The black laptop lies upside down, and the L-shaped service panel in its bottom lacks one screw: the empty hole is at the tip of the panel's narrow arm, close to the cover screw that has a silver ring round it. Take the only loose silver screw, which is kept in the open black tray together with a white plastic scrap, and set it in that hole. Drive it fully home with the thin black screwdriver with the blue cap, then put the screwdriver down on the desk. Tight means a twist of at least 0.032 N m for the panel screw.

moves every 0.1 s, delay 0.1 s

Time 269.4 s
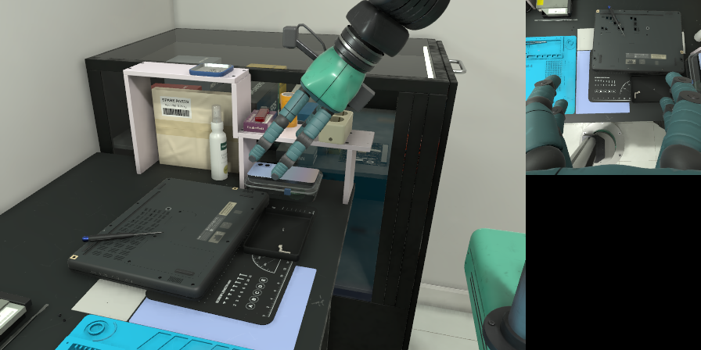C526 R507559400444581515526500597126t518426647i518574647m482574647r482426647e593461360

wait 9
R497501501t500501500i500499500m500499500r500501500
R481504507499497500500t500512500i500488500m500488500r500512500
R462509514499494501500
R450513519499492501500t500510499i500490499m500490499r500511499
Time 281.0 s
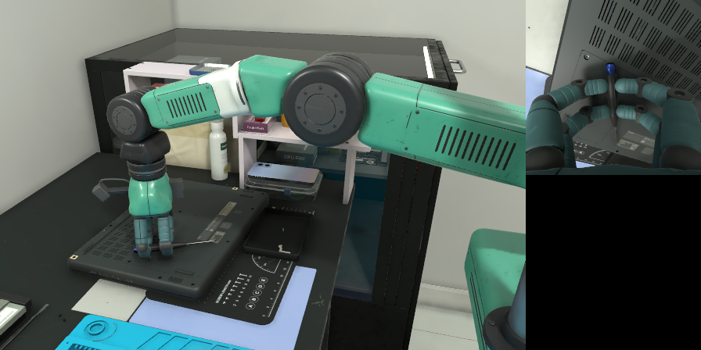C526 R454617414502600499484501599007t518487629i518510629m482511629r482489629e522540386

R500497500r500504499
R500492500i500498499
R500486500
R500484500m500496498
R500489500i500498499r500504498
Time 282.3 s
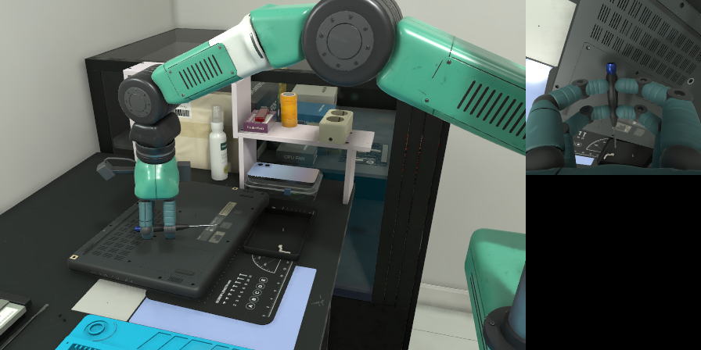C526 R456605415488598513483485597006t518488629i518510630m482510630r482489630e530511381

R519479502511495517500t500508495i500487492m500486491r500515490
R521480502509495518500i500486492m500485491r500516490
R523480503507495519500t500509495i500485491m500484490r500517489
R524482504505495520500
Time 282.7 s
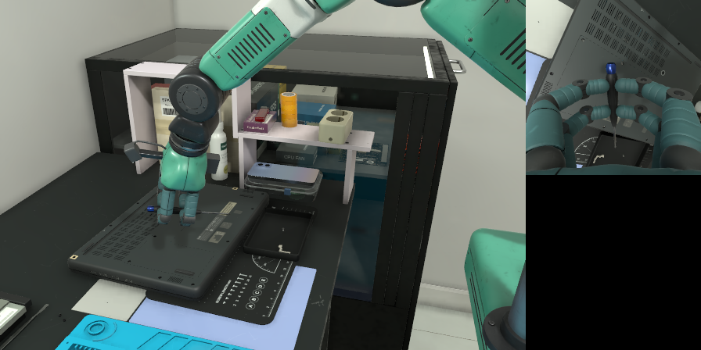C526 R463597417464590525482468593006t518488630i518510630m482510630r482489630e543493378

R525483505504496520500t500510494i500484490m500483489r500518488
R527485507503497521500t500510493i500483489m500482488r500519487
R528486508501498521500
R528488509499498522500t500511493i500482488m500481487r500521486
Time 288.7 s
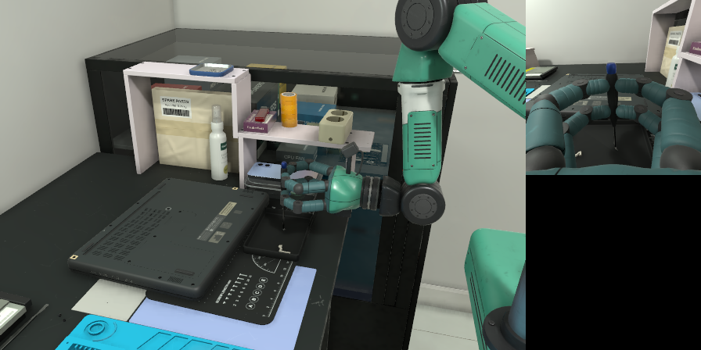C526 R508595438403500525525500597005t518489630i518510630m482510630r482489630e566520428

hold
hold
hold
hold
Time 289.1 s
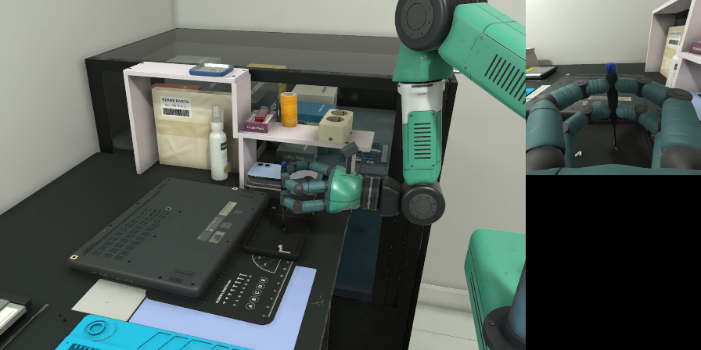C526 R508595438403500525525500597005t518489630i518510630m482510630r482489630e566520428

hold
hold
hold
Ri500482489r500521484
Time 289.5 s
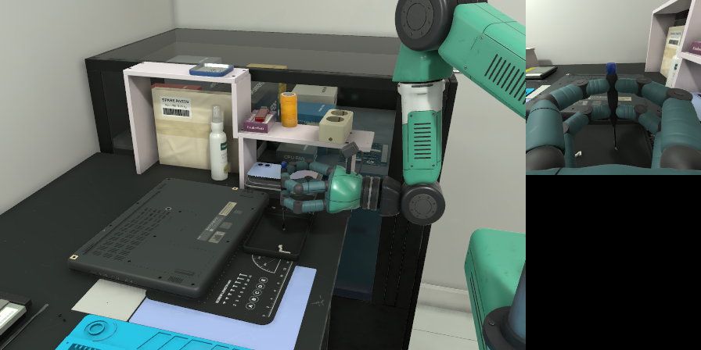C526 R508595438403500525525500597005t518489630i518510630m482510630r482489630e566520428

hold
hold
hold
hold
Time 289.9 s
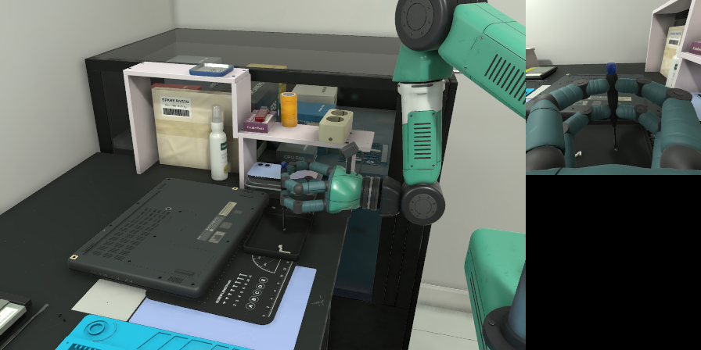C526 R508595438403500525525500597005t518489630i518510630m482510630r482489630e566520428

hold
hold
hold
hold
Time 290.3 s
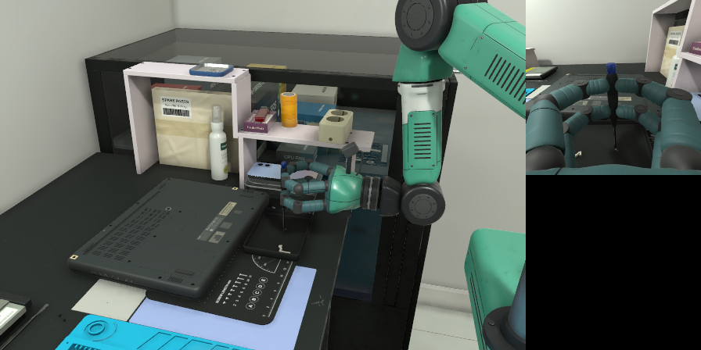C526 R508595438403500525525500597005t518489630i518510630m482511630r482489630e566520428

hold
hold
hold
hold
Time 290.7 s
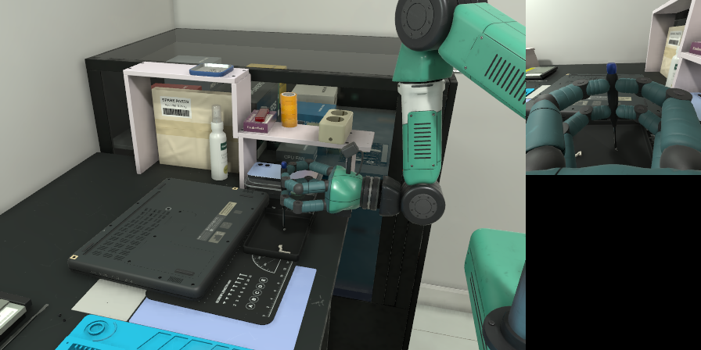C526 R508595438403500525525500597005t518489630i518510630m482511630r482489630e566520428

hold
hold
hold
hold
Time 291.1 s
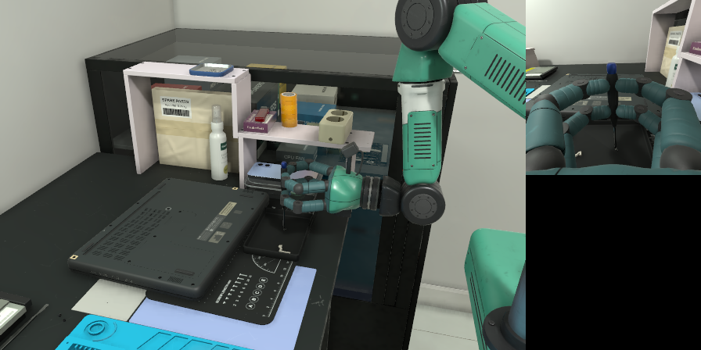C526 R508595438403500525525500597005t518489630i518510630m482511630r482489629e566520428

hold
hold
hold
hold
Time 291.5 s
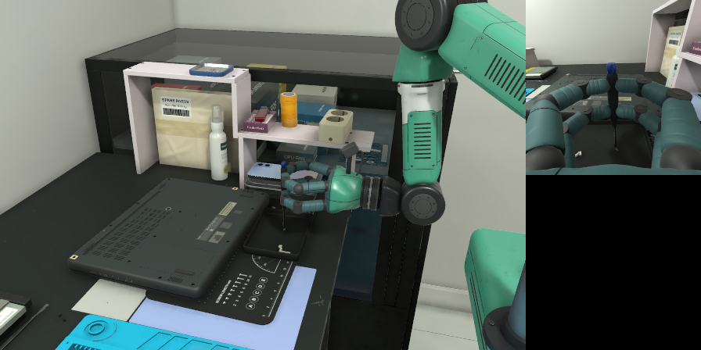C526 R508595438403500525525500597005t518489629i518510630m482511630r482489629e566520428

hold
hold
hold
hold
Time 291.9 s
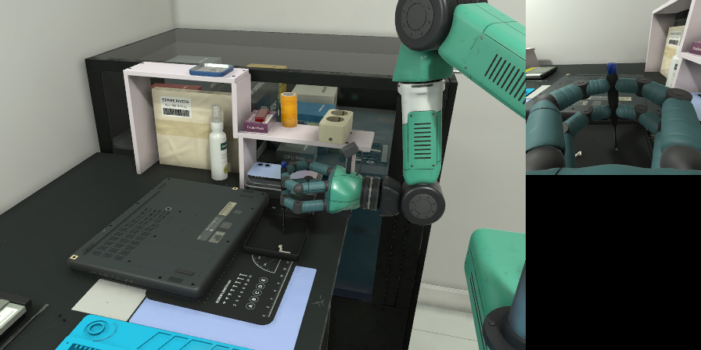C526 R508595438403500525525500597005t518489629i518510630m482511630r482489629e566520428

hold
hold
hold
Ri500481487r500521485
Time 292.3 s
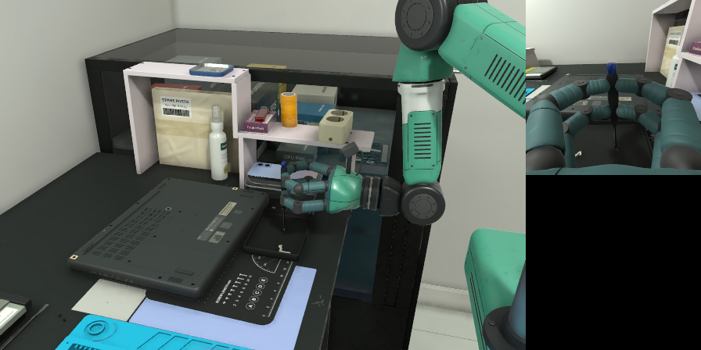C526 R508595438403500525525500597005t518489629i518510630m482511630r482489629e566520428

hold
hold
hold
hold
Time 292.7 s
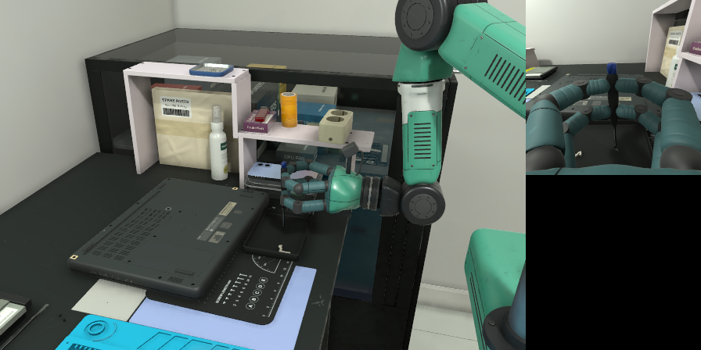C526 R508595438403500525525500597005t518489629i518510630m482511630r482489629e566520428

R501499500
R502499501
hold
R502499502
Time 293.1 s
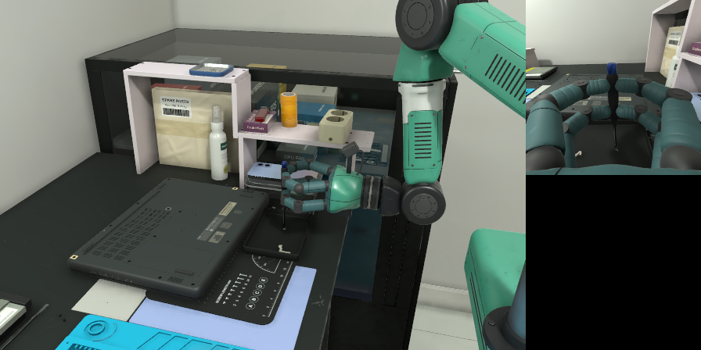C526 R508595438403500525525500597005t518489629i518510630m482511630r482489629e566519428

hold
R502500502
hold
hold
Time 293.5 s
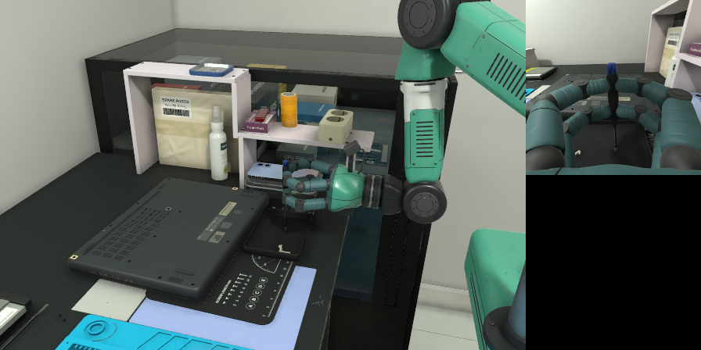C526 R509595439403500525525500597005t518489629i518510630m482511630r482489629e567519428

R500501500
R500502500
Rt500510494m499480486r499520486
hold
